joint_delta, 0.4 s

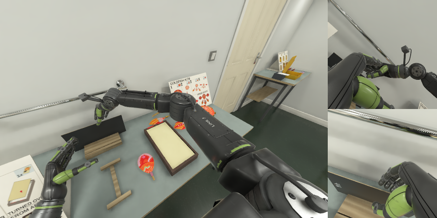R joints 88 10 -89 61 73 -46 62, 653 72 194, -4 47 -88, 100 7 -1, 37, tips 15 22 124, 21 73 125, 4 75 125, -12 72 121, -27 74 109. L joints -13 15 -6 133 49 -15 49, 423 108 255, 47 -88 10, -83 -48 -29, 96, tips 15 12 123, 21 -106 124, 4 -106 125, -13 -107 122, -28 -104 102. Torso joints 380. Base. Camera 99 -40 603, 70 -38 -60, -47 -88 0

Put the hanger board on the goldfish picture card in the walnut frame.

R470430513368527529412491t501509499i500494499m500497500r500499500l500499500 B500500500
